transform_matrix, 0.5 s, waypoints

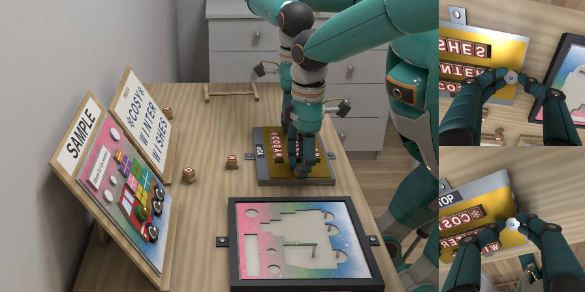R 405 -26 887, 1 0 -100, -44 -90 0, 18, tips 0 -19 146, 12 14 147, -12 17 147. L 440 162 887, 1 -1 -100, 8 100 -1, 18, tips 0 19 146, 12 -16 147, -12 -17 147. Base. Camera 759 965 1408, -17 -86 -49, -98 20 -1
right matrix: 0.896 -0.444 0.009 0.405 -0.444 -0.896 0.000 -0.026 0.008 -0.004 -1.000 0.887; gripper: 0.018; thumb: 0.000 -0.019 0.146; index: 0.012 0.014 0.147; middle: -0.012 0.017 0.147
left matrix: -0.997 0.081 0.007 0.440 0.081 0.997 -0.011 0.162 -0.008 -0.011 -1.000 0.887; gripper: 0.018; thumb: 0.000 0.019 0.146; index: 0.012 -0.016 0.147; middle: -0.012 -0.017 0.147
base: 0.000 0.000 0.000

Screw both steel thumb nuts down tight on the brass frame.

right matrix: 0.845 -0.535 0.010 0.405 -0.535 -0.845 0.000 -0.025 0.008 -0.006 -1.000 0.886; gripper: 0.000; thumb: 0.000 0.005 0.135; index: 0.012 -0.001 0.140; middle: -0.012 -0.001 0.140
left matrix: -0.983 0.185 0.007 0.440 0.185 0.983 -0.011 0.162 -0.009 -0.010 -1.000 0.886; gripper: 0.000; thumb: 0.000 -0.003 0.136; index: 0.012 0.000 0.140; middle: -0.012 -0.001 0.140
